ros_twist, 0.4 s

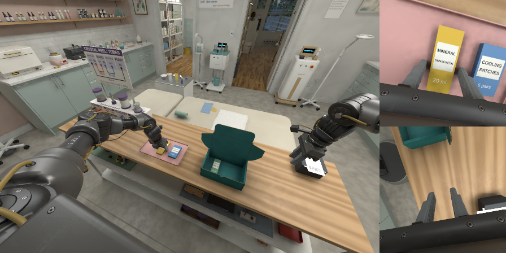R 643 -247 235, 0 18 -98, 100 0 0, 30. L 606 444 22, 26 0 -97, 0 -100 0, 63. Base. Camera 128 34 735, 70 30 -65, 40 -92 0

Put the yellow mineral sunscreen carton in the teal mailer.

right_twist: {linear: {x: 0.000, y: 0.000, z: 0.000}, angular: {x: 0.00, y: 0.00, z: 0.00}}
right_gripper: {position: 0.030}
left_twist: {linear: {x: 0.000, y: 0.000, z: -0.001}, angular: {x: 0.00, y: 0.00, z: 0.00}}
left_gripper: {position: 0.041}
cmd_vel: {linear: {x: 0.000, y: 0.000}, angular: {z: 0.000}}
